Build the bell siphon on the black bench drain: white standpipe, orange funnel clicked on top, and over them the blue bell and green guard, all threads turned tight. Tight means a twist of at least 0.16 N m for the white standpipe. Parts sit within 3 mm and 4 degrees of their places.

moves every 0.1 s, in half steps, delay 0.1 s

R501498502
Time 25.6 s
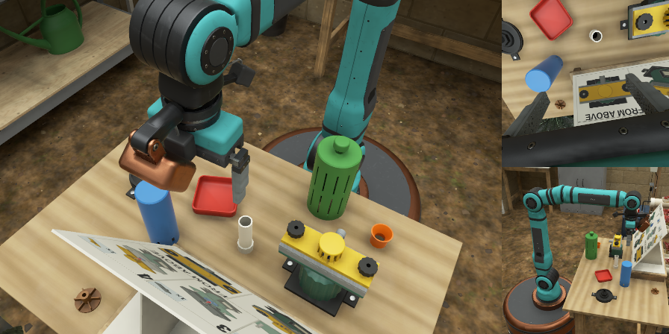C549 R484617340500600500587500451110

E503491
E509472
E515455
E516453
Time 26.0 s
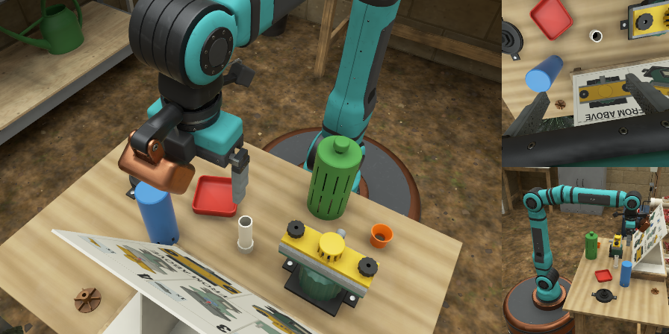C549 R484617340500600500587500451110

hold
hold
hold
hold
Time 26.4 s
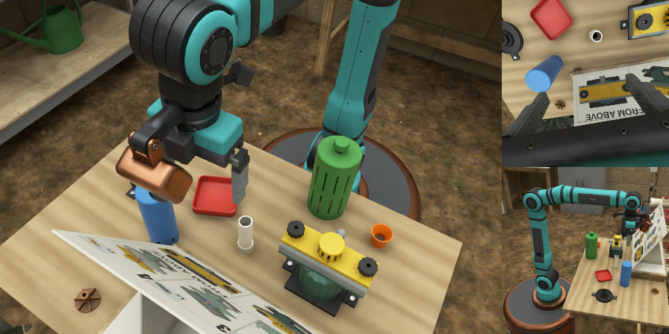C549 R484617340500600500587500451110

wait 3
R513510507500494500487
R525524511500486500460
R542548518500472500500
R554570526500462500468
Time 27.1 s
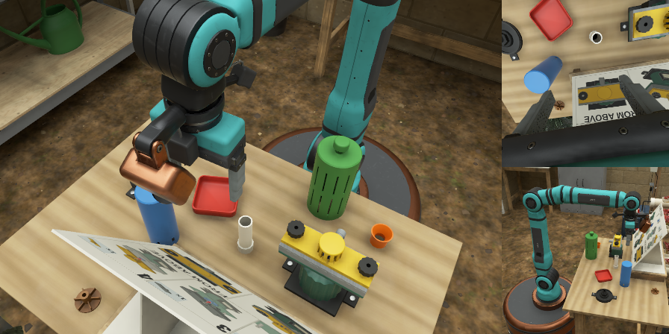C549 R485618341500600500588500453082

R563592530500452500500
R567606531498448501500
R555610526500448500500
R540602519500454500500
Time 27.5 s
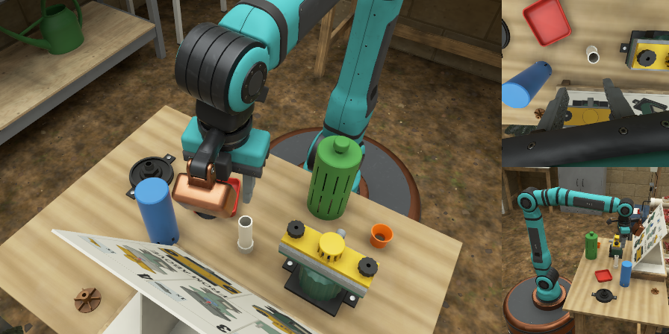C549 R494632345500600500597500475050

R522584512500468500500
R513562507
R506538504
hold
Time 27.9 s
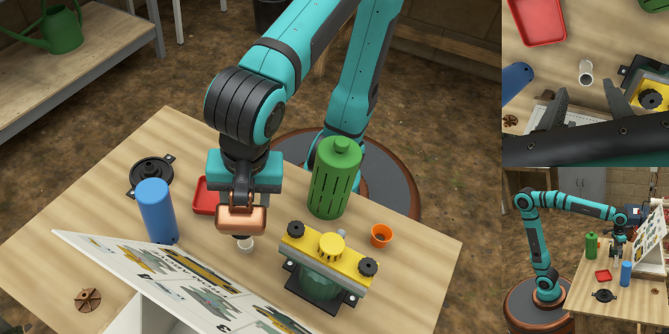C549 R499646347500600501600500496050

hold
hold
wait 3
R502496504
hold
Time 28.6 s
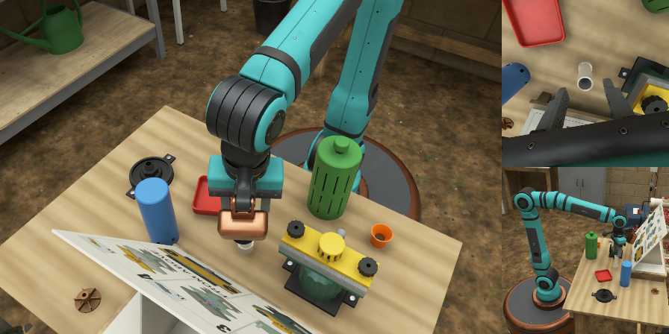C549 R499649347500600500600500496050

hold
R500496502
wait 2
R500520500500500500495
R500542500500500500490
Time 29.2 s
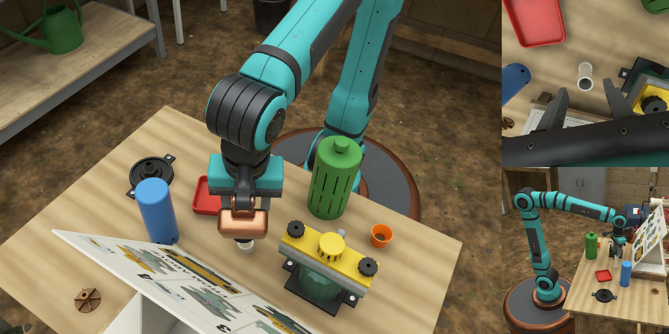C549 R499649347500600500600500496050

R500558500
R500560502
R500542502
R502524502
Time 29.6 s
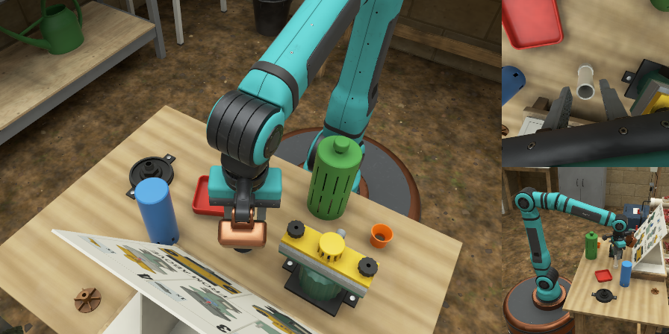C549 R499656347500600500600500496040

hold
R502500500498500500477
hold
hold
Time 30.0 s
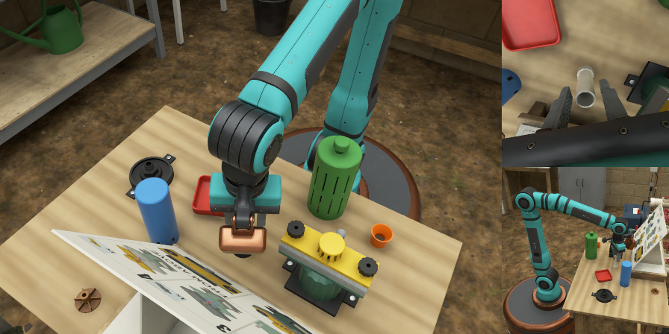C549 R499659347500600500600500496039

hold
hold
R500498502500500500492
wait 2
R502478502500496500500
R498454504500488500500
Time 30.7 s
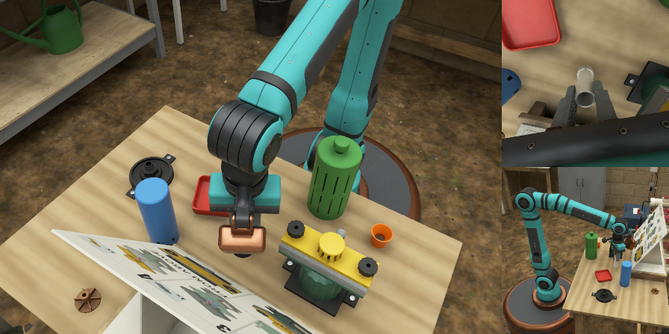C549 R499659347500600500600500496024

R488418512500470500500
R472394526500452500500
R445392551500434500500
R417404572502424500500
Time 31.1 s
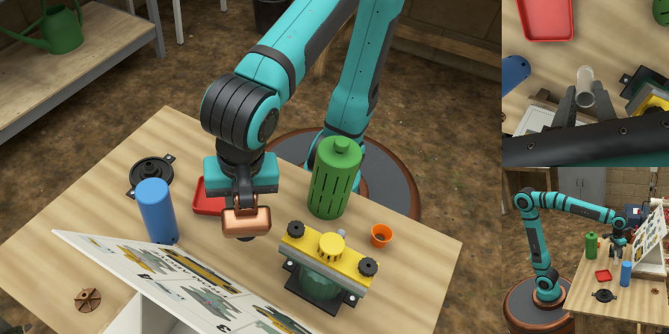C549 R497647349500600500599500514024

R393434592502420500500
R381460604502418501500
R374484611502416501500
R371500613502416501500
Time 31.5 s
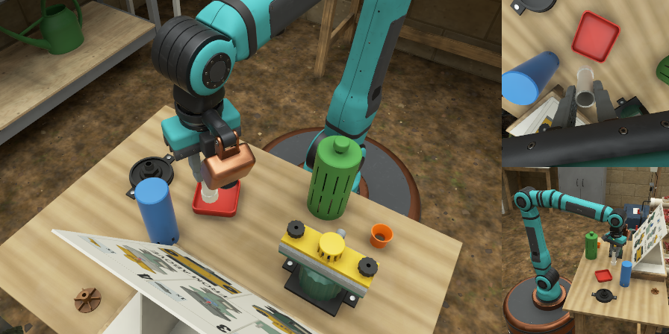C549 R480637363501600499584500555024

R370512613502416501500
R370520612501418501500
R382526605501422502500
R396532593502430503500
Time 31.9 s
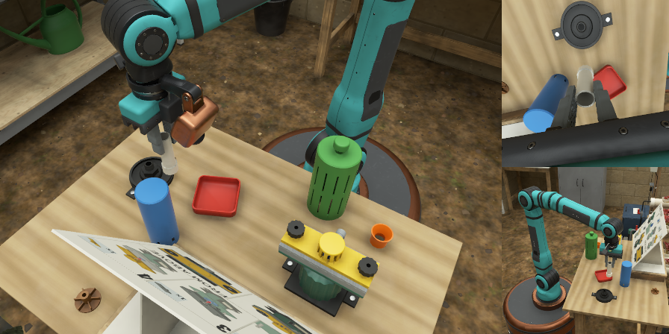C549 R460638380501600499551500586024

R427538567502448504500
R454540542501466504500
R479532519
hold
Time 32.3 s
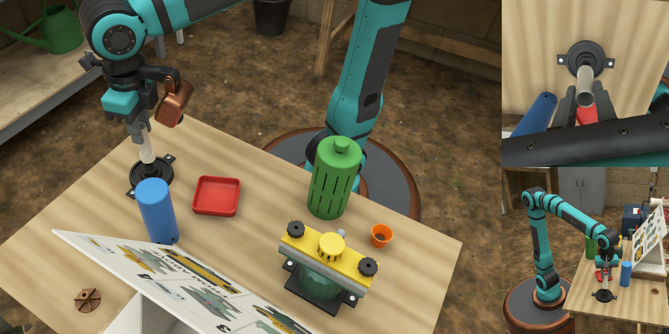C549 R448644390500600500525500597024

hold
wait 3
R502498501
R504502501
R504508501
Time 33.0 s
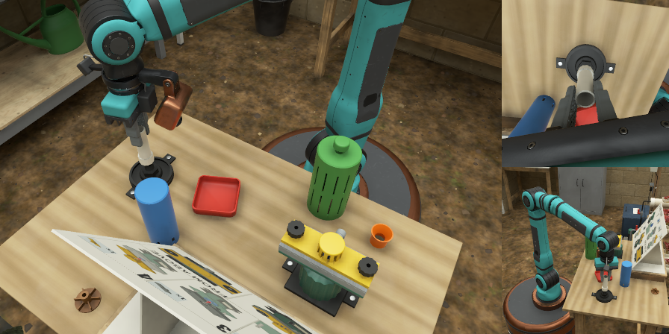C549 R447646391500600500523500597024

R504514501
R504518501
R502518501
R502518501
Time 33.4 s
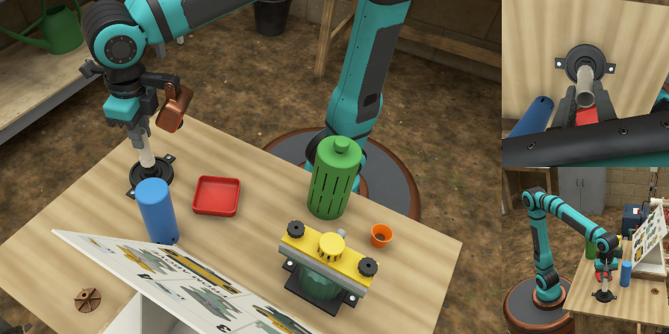C549 R448648391500600500523500597024

R502516501
hold
hold
hold
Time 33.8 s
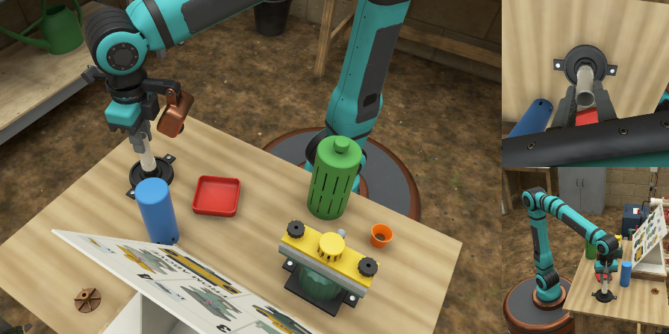C549 R448651391500600500523500597024

R502502501500542500500
R502502501500586500500
R502502501500622500500
R503502501500636500500
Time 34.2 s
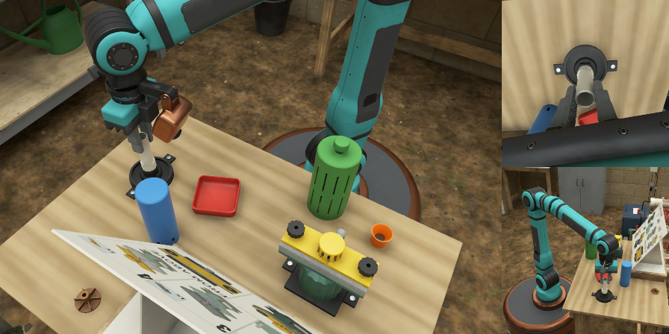C549 R448651391500600500547500588024

R503502501500642500500
R504502501500644500500
R503502502500644500500
R504502502500644500500
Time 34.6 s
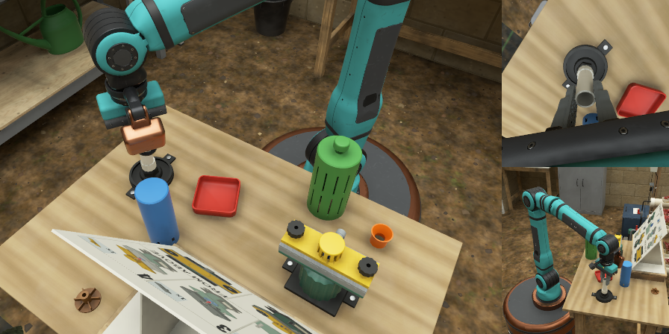C549 R448651391500600500595500531024

R504502501500644500500
R504502502500644500500
R504500501500644500500
R503500501500644500500
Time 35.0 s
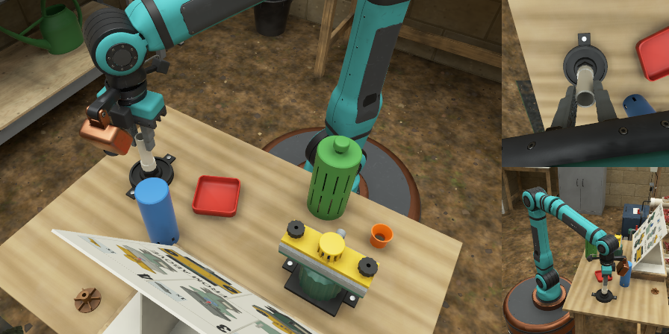C549 R448651391500600500589500455024

R504500502500644500500
R504500501500644500500
R504500501500644500500
R504500502500644500500
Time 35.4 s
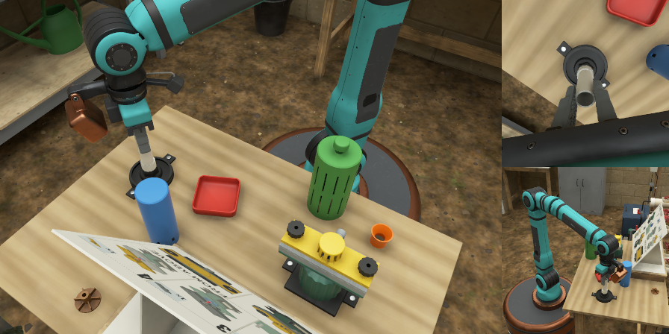C549 R448651391500600500531500405024

R504500501500644500500
R504500500500642500500
R504500501500642500500
R504500500500644500500
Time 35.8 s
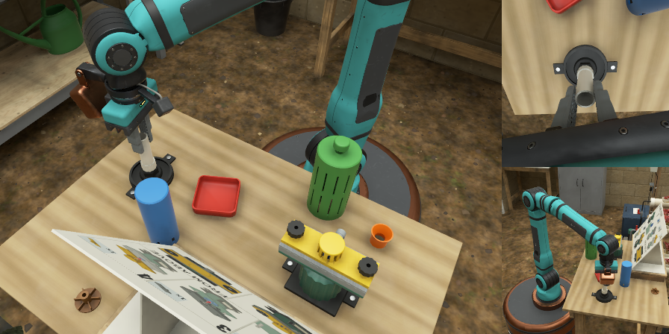C549 R448651391500600500455500411024

R503500501500644500500
R504500502500644500500
R504500501500644500500
R504500500500644500500
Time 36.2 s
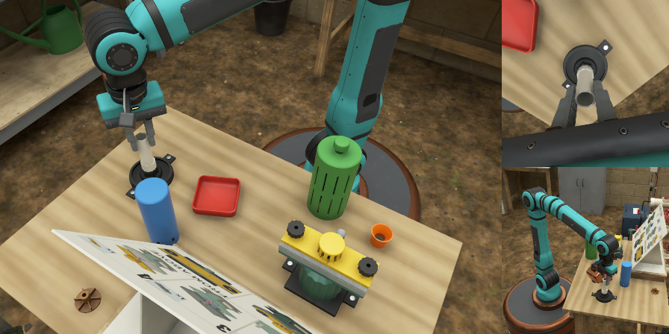C549 R448651391500600500405500469024

R504500501500644500500
R504500500500640500500
R504498499500622500500
R503498501500598500511
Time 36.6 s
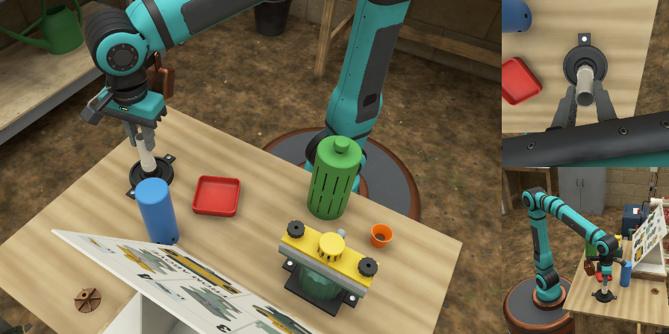C549 R448651391500600500410500544024

R503498501500562500500
R503498500500534500500
hold
R503498500500496500500
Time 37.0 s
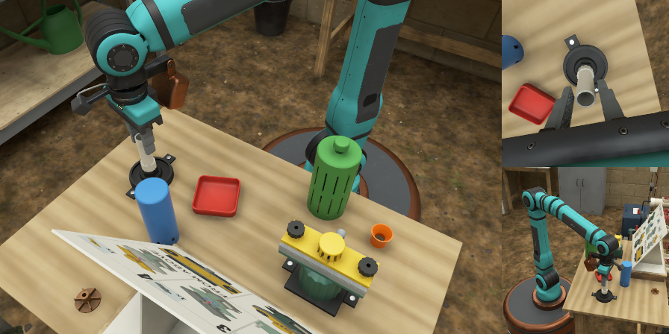C549 R448651391500600500431500572035

R501498501500456500500
R501498501500410500500
R501498501500376500500
R503498500500360500500
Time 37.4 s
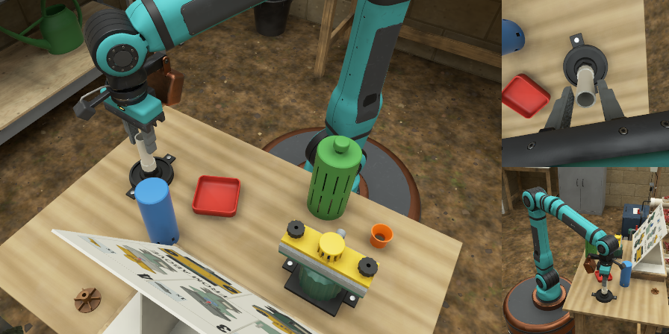C549 R448651391500600500414500551035

R503498501500354500500
R502498501500352500500
R502496502500352500500
R502496500500352500500
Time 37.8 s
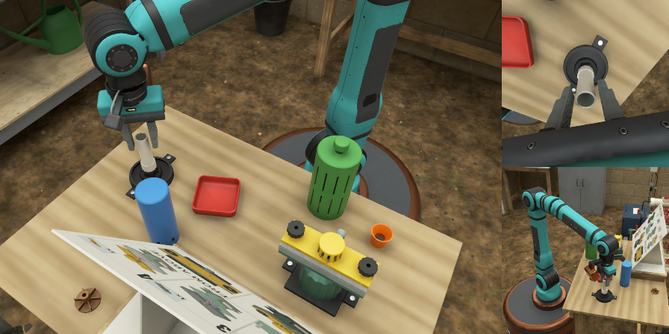C549 R448651391500600500403500474035

R502496501499352502500
R503498499499352502500
R504498501499352501500
R503498501500352500500
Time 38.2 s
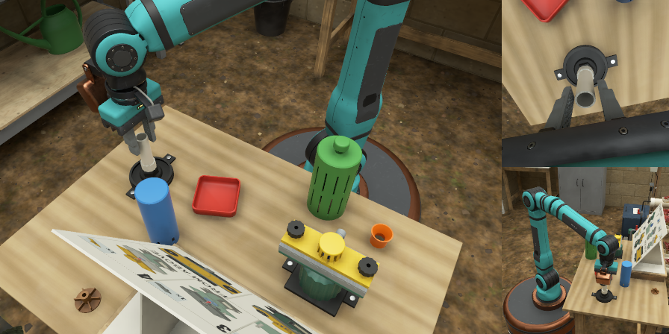C549 R448651391500600500452500412035

R503498501500352500500
R502498502500352500500
R502498502500352500500
R502498500500350500500
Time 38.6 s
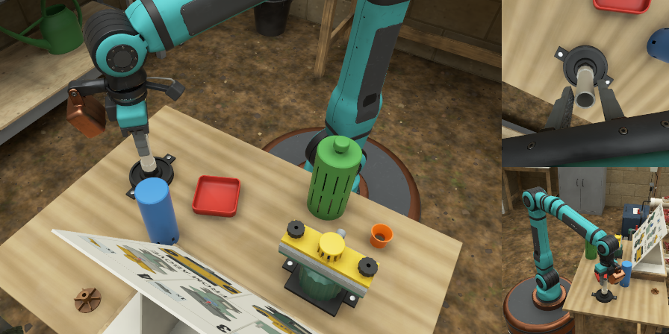C549 R448651391500600500531500405035

R502496501498350499500
R502496501498352499500
R501496501500352500500
R503498501500352500500
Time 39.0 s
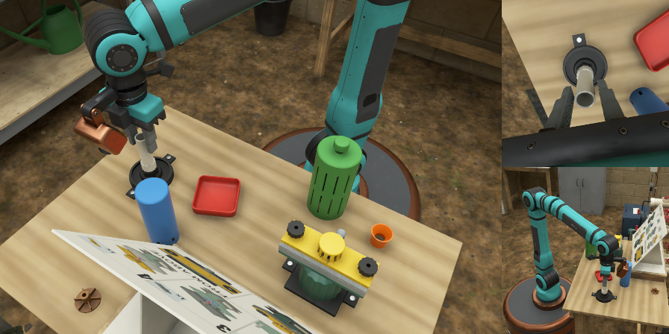C549 R448651391500600500591500458035

R503498501500352500500
R502498502500352500500
R502498500500352500500
R502498501500352500500
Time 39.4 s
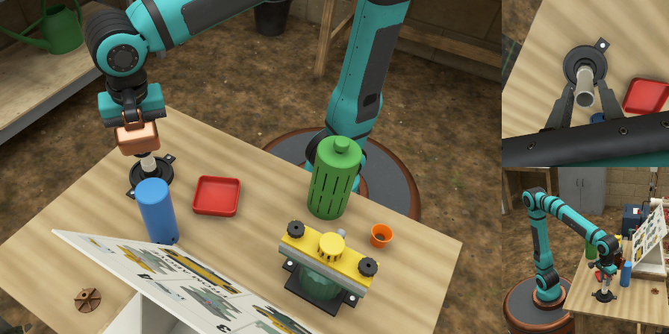C549 R448651391500600500593500538035

R502498501500352500500
R502498501500352500500
R503498500500352500500
R503498501500358500500
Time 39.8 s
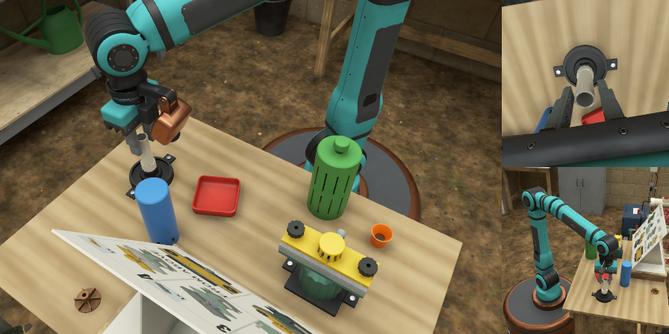C549 R448651391500600500536500593035

R502496501500396500500
hold
hold
R502498500500492500483
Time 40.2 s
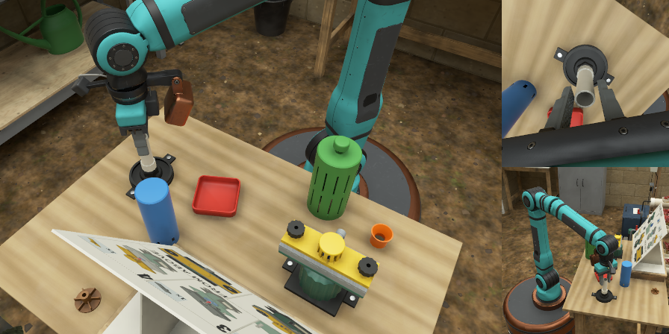C549 R448651391500600500483500598035

hold
hold
hold
R502498500500500500492
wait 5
R504498501
hold
hold
R504498501500544500500
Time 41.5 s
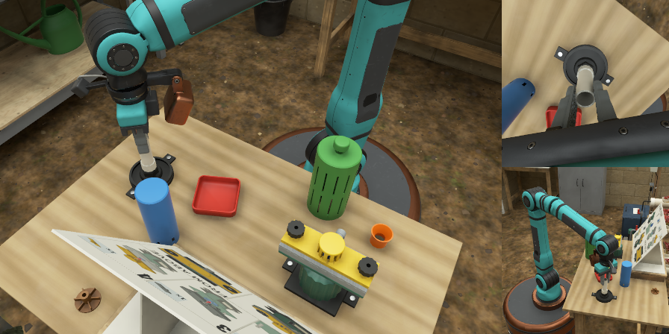C549 R448651391500600500481500598024

R504498501500588500500
R504498501500624500500
R504498500500638500500
R504498499500642498500
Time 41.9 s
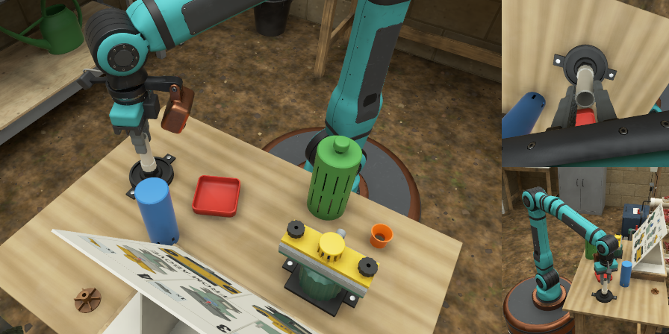C549 R448651391500600500516500599024

R503498501499644498500
R503498501500644500500
R504498502500644500500
R504498501500644500500
